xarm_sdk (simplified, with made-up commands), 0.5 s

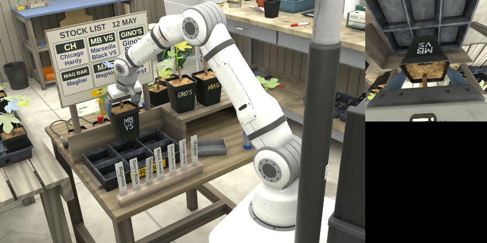R 731 -75 202, 42 -15 -89, 32 95 0, 99. Base. Camera -315 814 822, 58 -68 -45, -78 -62 -7
arm.set_servo_cartesian([731.4, -75.5, 202.1, -179.7, 26.6, 161.7])
arm.set_gripper_position(765)
base.move(0.0, 0.0, 0.0)

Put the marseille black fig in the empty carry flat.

arm.set_servo_cartesian([733.4, -70.0, 178.8, -179.7, 26.6, 161.7])
arm.set_gripper_position(727)
base.move(0.2, 0.0, 0.0)
